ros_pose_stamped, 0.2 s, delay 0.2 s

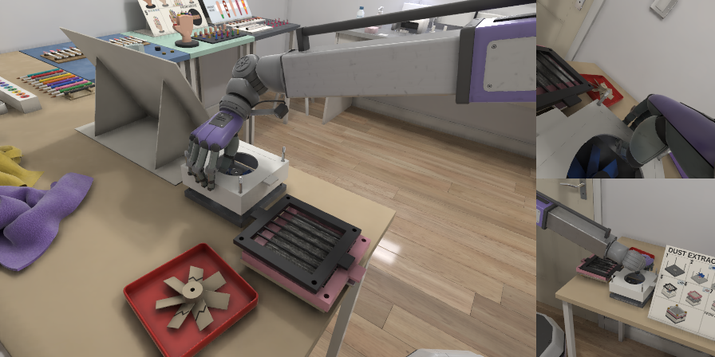R 737 115 832, -3 29 -96, -3 96 29, 16, tips 15 35 120, 21 68 122, 3 64 122, -12 65 118, -28 68 108. Base. Camera 391 517 1216, 40 -71 -58, -85 -52 5
pose: {position: {x: 0.7368, y: 0.1148, z: 0.8320}, orientation: {x: 0.018, y: -0.989, z: -0.146, w: 0.010}}
gripper: {position: 0.0156}
thumb: {thumb_x: 0.0153, thumb_y: 0.0354, thumb_z: 0.1200}
index: {index_x: 0.0209, index_y: 0.0676, index_z: 0.1221}
middle: {middle_x: 0.0031, middle_y: 0.0643, middle_z: 0.1222}
ring: {ring_x: -0.0120, ring_y: 0.0646, ring_z: 0.1178}
little: {little_x: -0.0278, little_y: 0.0684, little_z: 0.1078}
base: {forward: 0.0000, left: 0.0000, turn_left: 0.000}

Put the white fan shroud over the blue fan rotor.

pose: {position: {x: 0.7365, y: 0.1144, z: 0.8142}, orientation: {x: 0.018, y: -0.989, z: -0.143, w: 0.010}}
gripper: {position: 0.0006}
thumb: {thumb_x: 0.0136, thumb_y: 0.0585, thumb_z: 0.1095}
index: {index_x: 0.0207, index_y: 0.0588, index_z: 0.1204}
middle: {middle_x: 0.0049, middle_y: 0.0437, middle_z: 0.1115}
ring: {ring_x: -0.0116, ring_y: 0.0607, ring_z: 0.1165}
little: {little_x: -0.0278, little_y: 0.0688, little_z: 0.1077}
